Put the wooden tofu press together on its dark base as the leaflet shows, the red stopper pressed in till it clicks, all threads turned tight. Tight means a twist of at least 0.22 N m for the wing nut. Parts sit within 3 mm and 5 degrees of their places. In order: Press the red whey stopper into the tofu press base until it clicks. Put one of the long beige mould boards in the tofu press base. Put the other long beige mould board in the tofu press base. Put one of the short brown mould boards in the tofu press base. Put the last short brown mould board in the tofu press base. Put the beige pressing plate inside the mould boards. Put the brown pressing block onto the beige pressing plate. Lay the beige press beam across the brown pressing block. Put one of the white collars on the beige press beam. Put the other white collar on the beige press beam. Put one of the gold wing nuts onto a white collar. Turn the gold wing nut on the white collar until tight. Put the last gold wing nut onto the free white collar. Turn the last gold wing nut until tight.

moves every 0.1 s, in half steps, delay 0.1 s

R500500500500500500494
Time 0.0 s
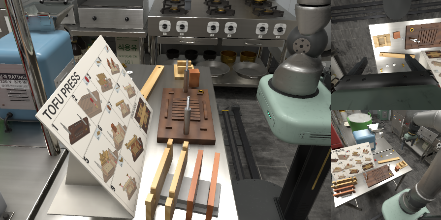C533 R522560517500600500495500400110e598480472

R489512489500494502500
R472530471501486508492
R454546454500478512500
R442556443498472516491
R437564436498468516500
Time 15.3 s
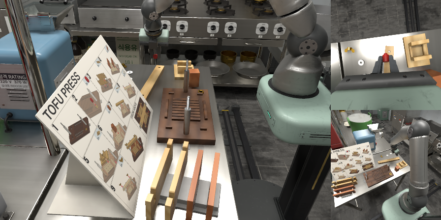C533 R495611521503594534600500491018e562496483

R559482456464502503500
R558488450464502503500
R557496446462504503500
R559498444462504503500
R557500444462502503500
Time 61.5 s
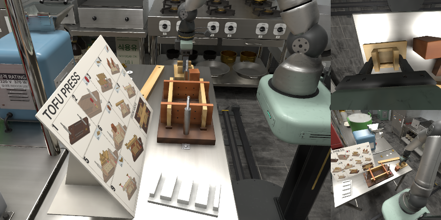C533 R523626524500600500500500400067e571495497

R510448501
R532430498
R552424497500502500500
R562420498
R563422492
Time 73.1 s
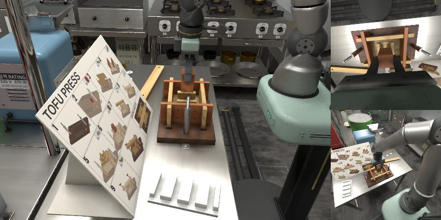C533 R519596442500600500494500400039e586482468

hold
R500522502500500498500
R498542502
R498538500
R500524500
R502530500
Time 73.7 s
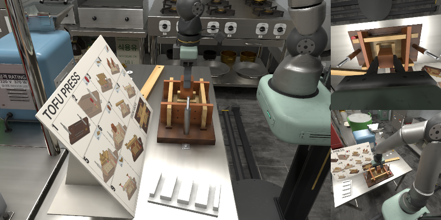C533 R519603442501600500494500400039e580484470

R500542500
R500534500
R500518500
R500508500
R500504500
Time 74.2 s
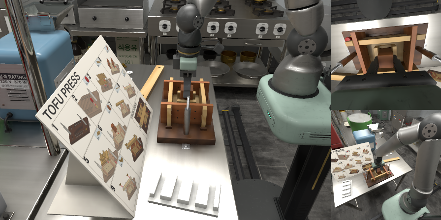C533 R519611442501600500494500400039e574487471

hold
hold
R500504500502500498515
hold
hold
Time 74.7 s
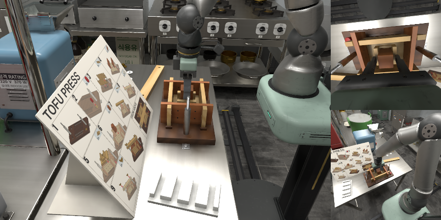C533 R519611442502600501494501400054e574487471

hold
hold
hold
R498472500
R497446504500496500500
R489450522500482502500
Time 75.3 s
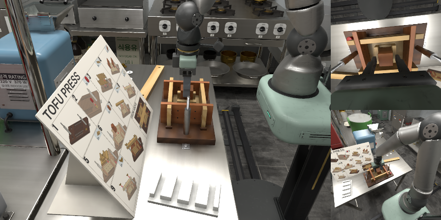C533 R519605443501600501495501400054e578485470

R477470541500470500500
R470484550498466500500
R472490550500464500500
R472494550500462500500
R470496550500462500500
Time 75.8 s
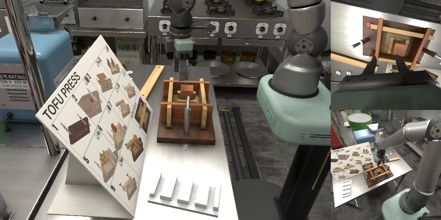C533 R512600455501600500528500404054e579485476

R470496550500464500500e489512536
R472496548500464500500e489512536
R474498548500466500500e490510532
R477500541500470502503e491510527
R479500537500474502500
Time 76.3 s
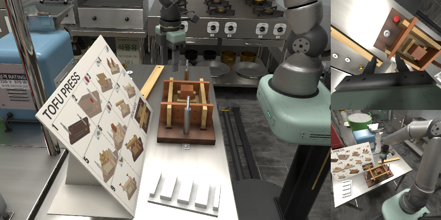C533 R504599469500600500558500418057e576488485

R479500537500474500500
R477502541500470500500
R474504546500466500500
R472504550500464500500
R472506550500464500500
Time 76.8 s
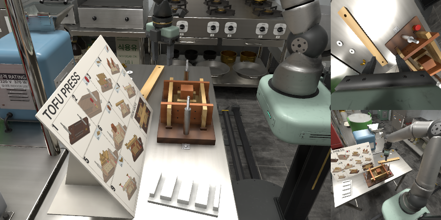C533 R498600481501600500579500439057e573493494

R472508550500464502500
R472510550500464502500
R472510548500464500500
R473510544500466500500
R480508535500474500500
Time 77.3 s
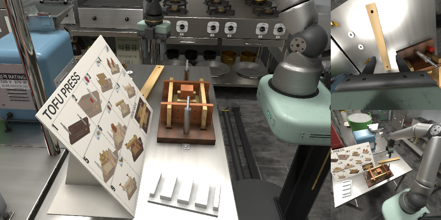C533 R490602494500600500595500470057e569500504

R489504524500484500500
R493502511500492502500
hold
hold
hold
hold
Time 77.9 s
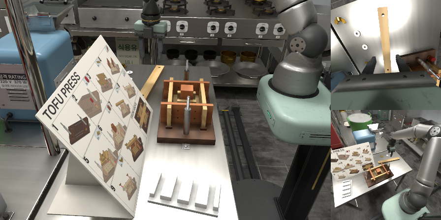C533 R488603497500600500597500477057e568502506

hold
R500528500e489514511
R500560500
R500582500
R500588500
R500582500
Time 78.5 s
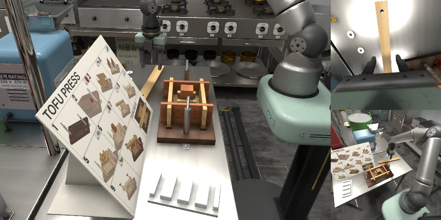C533 R488619497500600500597500477057e562509510

R502568500
R502550500
R500534500
R500516500
R500504500
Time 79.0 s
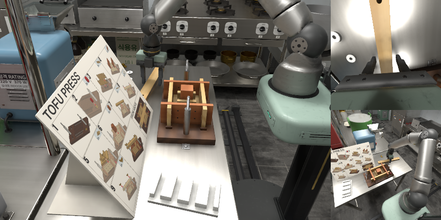C533 R489632497500600500597500477057e557514511

hold
hold
R500498500500500500460
R500498500500500500460
R500500500500500500460
R500500500500500500490
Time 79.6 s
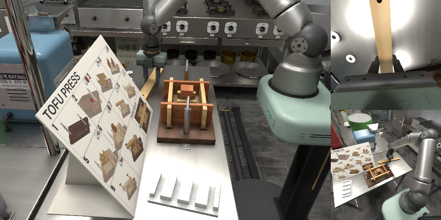C533 R489632497500600500597500477035e557514511

R500500500500500500490
R500500500500500500490
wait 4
R500476498
R505450495
R518428486500498500500e539460491
R531418478500496498500
R539414473500494498500
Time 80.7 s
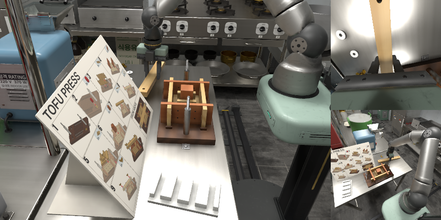C533 R491620495499600500598501478035e565506508

R540412469500494500500
R540412469500494500500
R540414467500494498500
R543420460500494498500
R546430452500494498500
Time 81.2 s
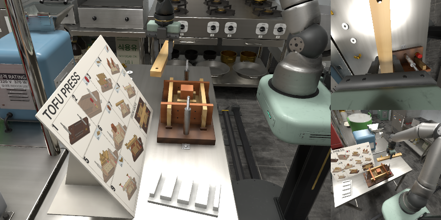C533 R502596486500600500599500484035e582490497

R545452444500494500500
R541476440498494500500e535476461
R536490437498496498500
R532500433500496498500
R528508420500494500500
